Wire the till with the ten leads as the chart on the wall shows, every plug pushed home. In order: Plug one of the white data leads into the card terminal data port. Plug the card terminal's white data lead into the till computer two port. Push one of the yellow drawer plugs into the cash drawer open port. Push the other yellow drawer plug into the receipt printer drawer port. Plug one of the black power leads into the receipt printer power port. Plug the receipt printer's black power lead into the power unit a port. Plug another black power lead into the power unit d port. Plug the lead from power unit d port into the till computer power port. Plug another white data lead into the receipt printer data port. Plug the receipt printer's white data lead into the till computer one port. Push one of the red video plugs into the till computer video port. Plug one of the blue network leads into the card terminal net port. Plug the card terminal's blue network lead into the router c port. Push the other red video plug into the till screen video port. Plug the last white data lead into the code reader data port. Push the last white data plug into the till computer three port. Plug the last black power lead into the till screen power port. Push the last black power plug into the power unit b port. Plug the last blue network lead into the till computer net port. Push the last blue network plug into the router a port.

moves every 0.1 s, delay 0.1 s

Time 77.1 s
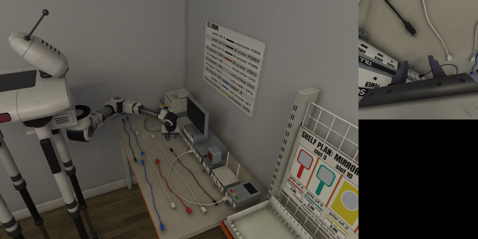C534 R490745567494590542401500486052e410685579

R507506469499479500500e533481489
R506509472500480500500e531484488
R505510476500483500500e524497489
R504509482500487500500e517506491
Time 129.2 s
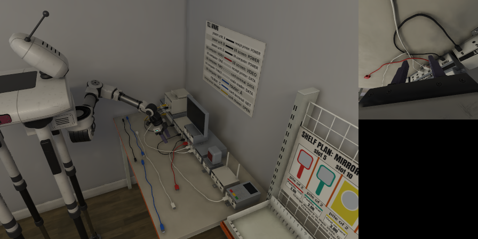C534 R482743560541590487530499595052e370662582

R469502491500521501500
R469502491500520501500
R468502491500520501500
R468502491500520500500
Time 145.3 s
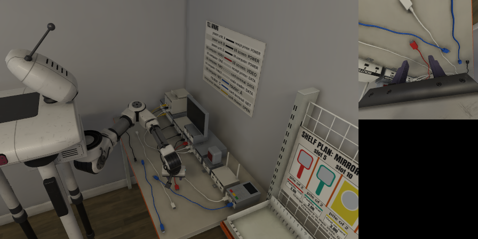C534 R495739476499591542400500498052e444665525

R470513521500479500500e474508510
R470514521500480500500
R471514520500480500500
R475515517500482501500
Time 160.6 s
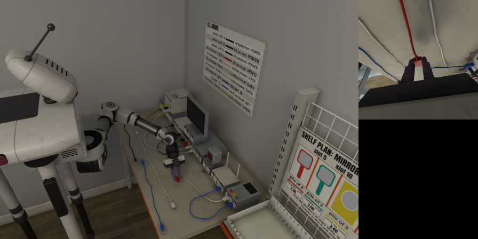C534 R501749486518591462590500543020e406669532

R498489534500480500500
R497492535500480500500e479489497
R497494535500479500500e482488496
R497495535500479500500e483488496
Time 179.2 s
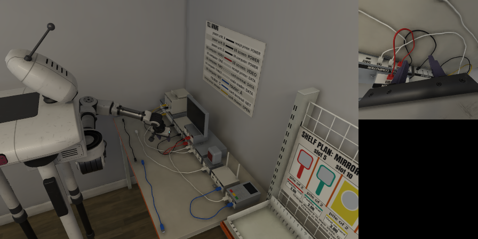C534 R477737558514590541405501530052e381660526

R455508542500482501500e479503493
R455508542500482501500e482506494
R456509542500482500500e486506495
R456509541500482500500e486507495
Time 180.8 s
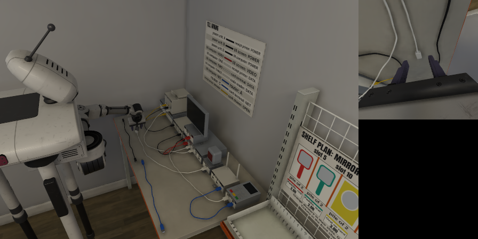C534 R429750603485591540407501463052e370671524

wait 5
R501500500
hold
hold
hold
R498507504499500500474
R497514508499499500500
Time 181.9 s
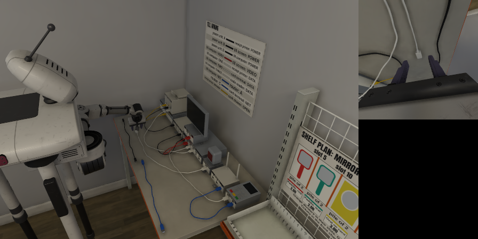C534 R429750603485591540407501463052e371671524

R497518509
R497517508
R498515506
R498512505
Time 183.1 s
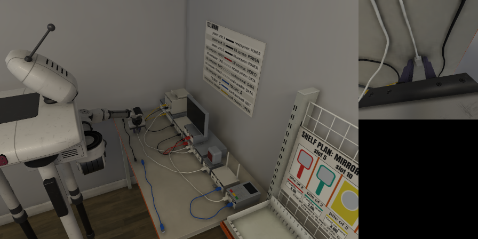C534 R428760608484591539407500463026e374678525

hold
hold
hold
hold
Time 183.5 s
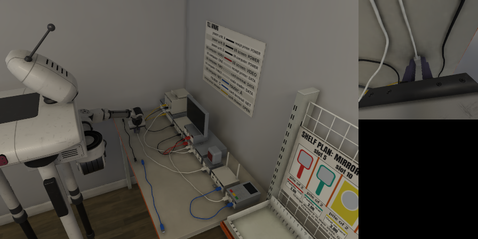C534 R428760608484591539407500463016e374678525

hold
R506489496500502500500e498490500
R513477491500505500500
R524468483500511500500
R532470475500515500500e494478496
R538473468500518499500e496479497
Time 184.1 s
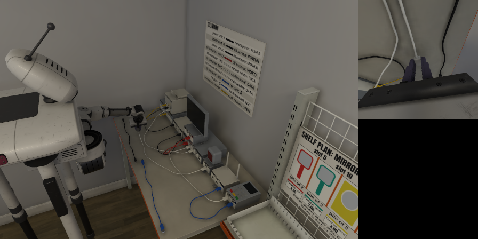C534 R434751603488591541404500472016e372671524

R541478463500519500500e497483497
R541482460500520500500e499487498
R541484459500520500500e502486499
R541484459499520500500e504488500
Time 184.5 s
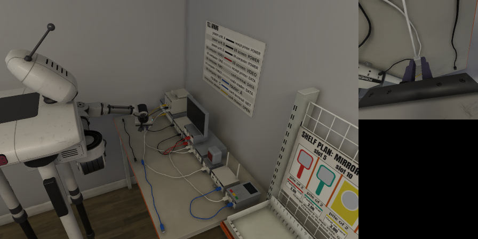C534 R450742588499590543400500499016e372664523

R542483458499520500500e506489501
R542483458500519500500e508490502
R541484458500519499500e509490502
R541484458499520500500e512490503
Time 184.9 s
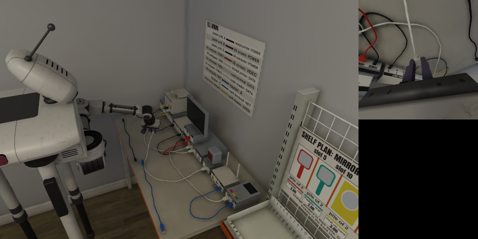C534 R467735571511590541403500526016e375660524

R541484458499520500500e515491504
R542484457500519500500e517491505
R541487457500519500500e520495506
R541495457500520500500e523501508
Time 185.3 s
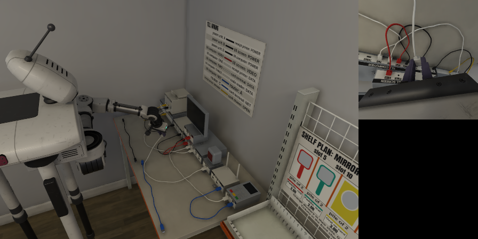C534 R483729554522591536414500551016e382656526

R539508459500520500500e525507509
R534526465500519500500e525514509
R528540471499519500500e522524509
R526544479499518499500e521527508
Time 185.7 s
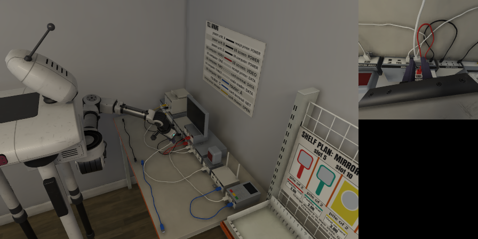C534 R497735538530591529431500572016e392662530

R526541486500517499500
R528533495500515500500
R530525503500513500500
R528517508500511500500
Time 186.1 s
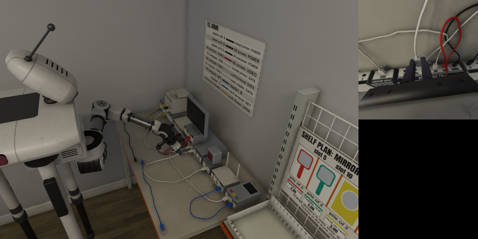C534 R508750533536591521449500586016e401671532

R525512509500510499500
R521507509500507500500e518506501
R517505508e516504501
R513503506e512502501
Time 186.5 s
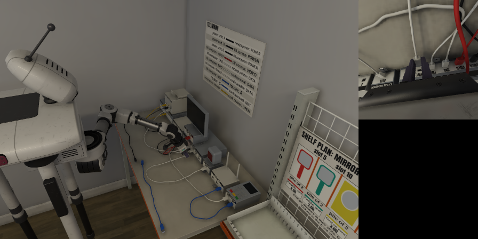C534 R518755537539591516460501592016e409675533

R508502503e507503500
R504501502e503501500
Re501500500
hold
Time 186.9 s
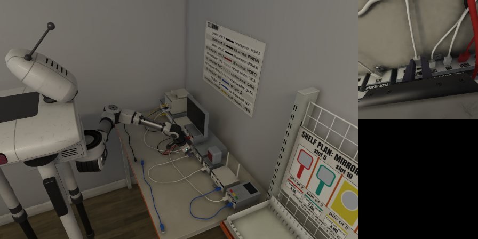C534 R521755538539591516460501592016e411675533

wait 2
R504500498
R508500497500501500500
R511500498
R510500502
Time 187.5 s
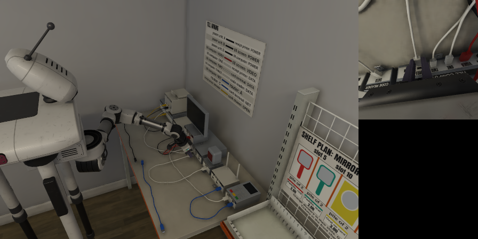C534 R523755537539591516461500592016e413676533

R508500503
R506500503
R505500502
R506500503
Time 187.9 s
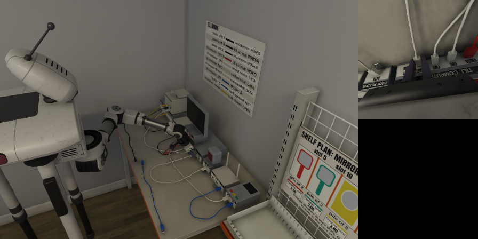C534 R526756538539591516461500592016e416677532

R508500504501500499500
R510500504e507498500
R511500505501500498500
R510499504501500498500
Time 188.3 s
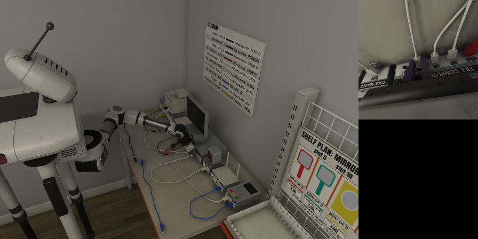C534 R528756539538591516461500592016e418676532

R510499505501500497500
hold
hold
R506500502
R502500501502500497510
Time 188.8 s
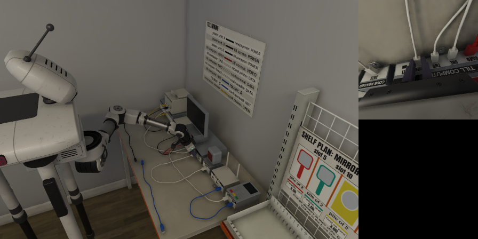C534 R528756539538591516461500592016e418676532

R501500500
hold
hold
hold
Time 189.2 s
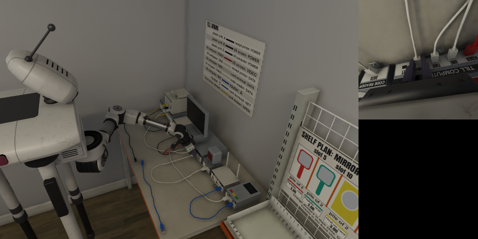C534 R528755539539590517461500592026e417676532

R500500500
hold
hold
hold
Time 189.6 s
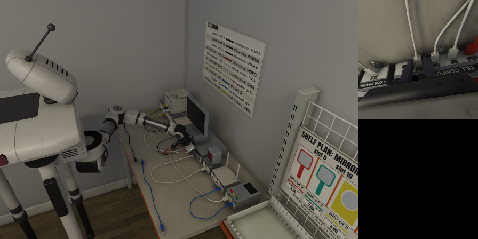C534 R528755539540590517461500592026e417676532

R494489498
R486479496500502500500
R477474497500509500500e473481500
R470478497500515500500
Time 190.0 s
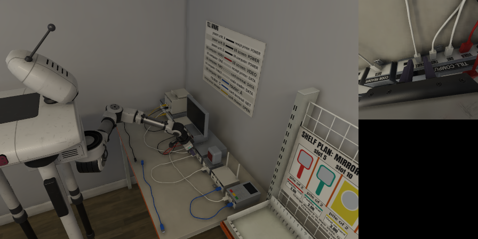C534 R523749538541590516465500594026e411672533

R466483496499519500500
R465487493499520500526
R464492490500520501500e460495495
R463496487500520501500e464498494
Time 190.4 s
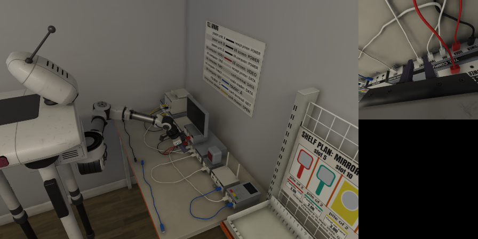C534 R509743535543590504491500600034e394670531

R463499486500520500500e463501492
R462502487499520500500e462506490
R462502489500520500500e464507489
R462500492500520501500e468506489
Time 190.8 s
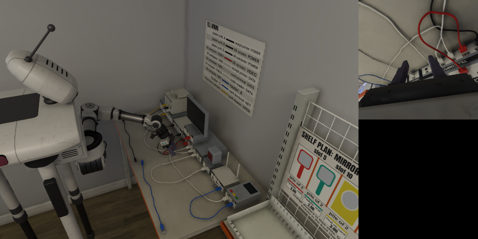C534 R494743530543590492519500598052e379671527

R461501494500520501500e469507488
R460502497500520501500e470510487
R460502501500520500500e472508486
R460501503500520500500
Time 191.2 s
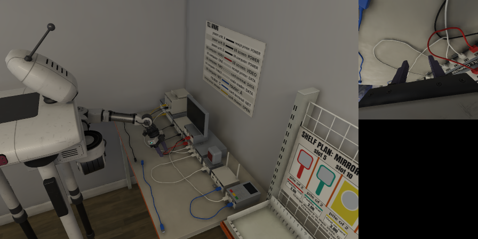C534 R478743529539590481545500589052e367674522

R460502506500519501500
R462501508500520501500
R461503509500520500500e485505490
R461502509500520500500
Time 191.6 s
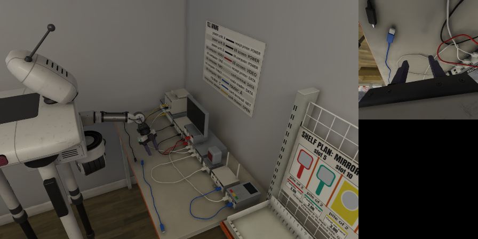C534 R462744532532590471568500574052e359677517

R460502509500520500500
R462503509500520501500
R463506508500519501500e492501494
R465508506500518501500
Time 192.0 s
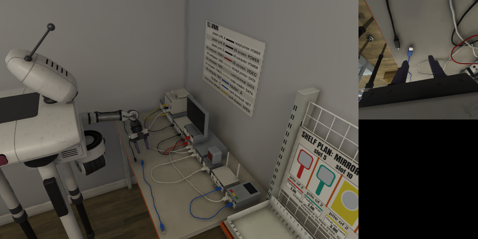C534 R447745536523590464585500553052e354678513

R469509504500515500500
R476509502500513500500
R483509501500509500500
R489507501501506500500e497499500
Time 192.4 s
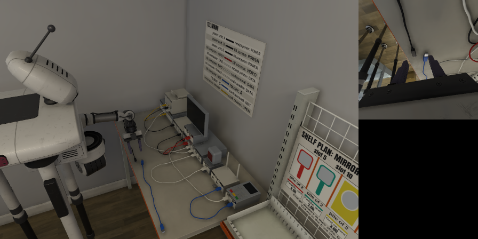C534 R436749537516590460593500536052e351680511

R494504501501503500500
hold
hold
hold
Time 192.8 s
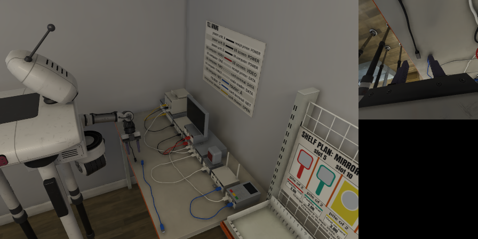C534 R435750537515591460594500534052e351679511

hold
R501507496500501500470
R501514493
R501518492
R501517494
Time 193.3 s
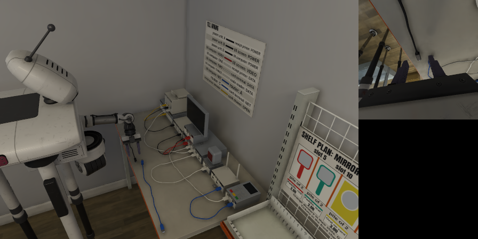C534 R435755535514591460594500533042e351682511

R502514494
R502511495500500501500
R502508496
R501506497
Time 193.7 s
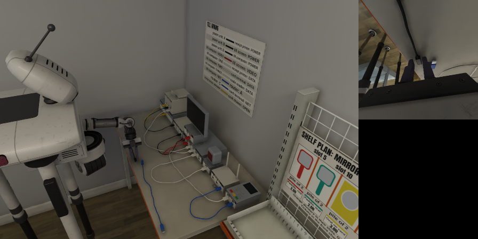C534 R436759533514591460594500533022e351685511

hold
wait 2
R500500500500500500478
hold
hold
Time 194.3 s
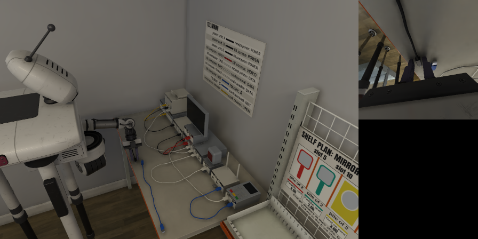C534 R436760533514591460594500533022e351685511

hold
hold
hold
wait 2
R505488502500497500500e500491501
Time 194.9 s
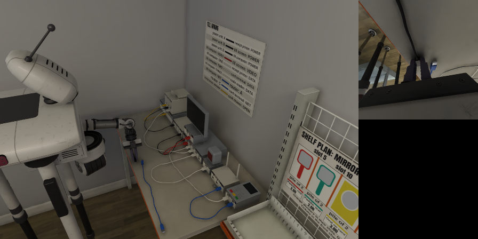C534 R436760533514591460594500533012e351685511

R510477505500492500500e501487502
R517471508500487500500e502486503
R522473511500482500500e505489505
R527475513500480500500e508489507
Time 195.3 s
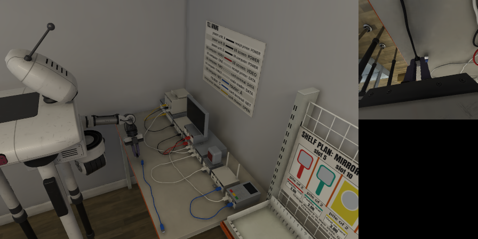C534 R442750535520591463588501548012e352680512

R529477514500479499500
R530479515500479499500
R531483515500479499500e512492510
R532482516500480500500e513489510
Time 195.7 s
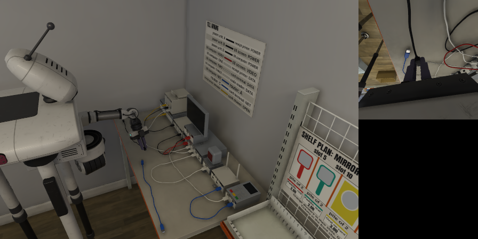C534 R454742541530591470570500571012e356677515

R531483515500480500500e515486510
R531482516500479500500
R530483516500479500500
R531481516500479499500
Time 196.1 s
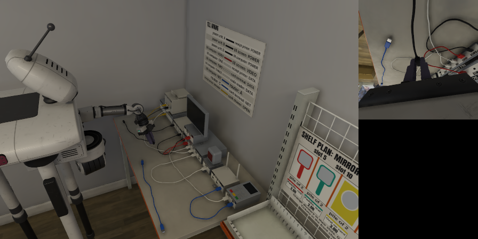C534 R467735547537591480547501588012e363671519

R531483516500480499500e518485509
R531484517500480500500e521480509
R532488517500479500500
R532497517500479500500
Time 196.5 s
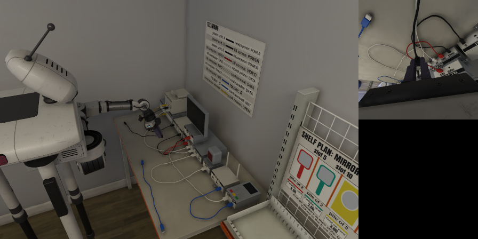C534 R479729554541591491520501598012e371665523

R531506516500479500500
R527516515501479500500e525495509
R525521514501479500500e524496508
R526520515500480500500e527496508
